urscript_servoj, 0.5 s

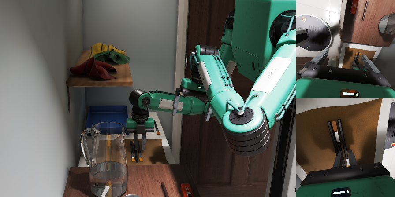R joints 18 -3 -27 88 6 -106 -63, 536 -54 25, 0 0 -100, -100 -1 0, 20. L joints 50 38 -68 140 55 -110 -2, 374 133 234, 18 0 -98, 98 0 18, 110. Torso joints 727. Base. Camera 639 1175 618, -10 -95 -30, -99 10 2
servoj([0.3197, -0.0511, -0.4636, 1.5389, 0.0981, -1.8440, -1.0930]) # right
rq_move(209) # right
servoj([0.8742, 0.6672, -1.1851, 2.4433, 0.9588, -1.9131, -0.0352]) # left
rq_move(0) # left
set_torso([0.727])
set_base([0.000, 0.000, 0.0000])

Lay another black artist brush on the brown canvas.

servoj([0.3221, -0.0448, -0.4593, 1.5676, 0.1041, -1.8733, -1.0946]) # right
set_base([0.000, 0.000, -0.0003])
